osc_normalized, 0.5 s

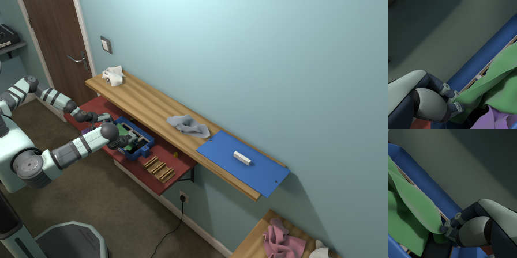R 592 -50 860, 26 17 -95, 95 12 28, 0, tips 10 41 102, 19 42 105, 1 41 106, -11 39 103. L 589 137 870, 28 -17 -94, -96 4 -29, 0, tips 11 -33 105, 18 -42 105, 3 -39 106, -11 -39 102. Base. Camera -49 -1132 2116, 53 50 -69, 69 -72 1

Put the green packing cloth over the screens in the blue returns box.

[-0.065, -0.006, -0.017, 0.003, 0.067, -0.002, 1.00, 0.000, 0.000, 0.000, 0.000, 0.000, 0.000, 0.000, 0.000, 0.000, 0.000, 0.000, 0.000, -0.055, -0.008, -0.008, -0.003, 0.048, -0.008, 1.00, 0.000, 0.000, 0.000, 0.000, 0.000, 0.000, 0.000, 0.000, 0.000, 0.000, 0.000, 0.000, 0.000, 0.000, 0.000]
